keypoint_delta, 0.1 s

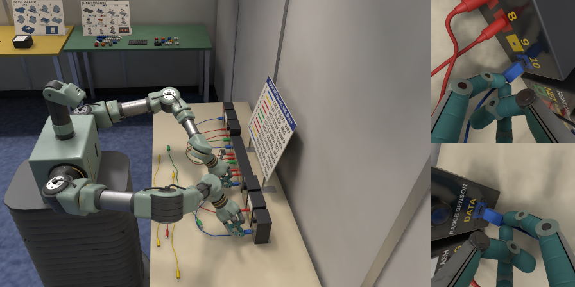R 145 1085 877, 57 80 -18, -81 58 3, 15, tips 0 28 102, 14 1 146, 0 4 141. L 109 1083 1137, 56 83 6, 82 -56 8, 12, tips 0 -29 102, 7 -1 143, -6 -1 143. Base. Camera 1127, 2 60 80, 100 -4 0

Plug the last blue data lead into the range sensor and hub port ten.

R503494499503499502495504504t500500500i483498492m518497487 L506495496491506508498500510i489502494m510502494 B500500500
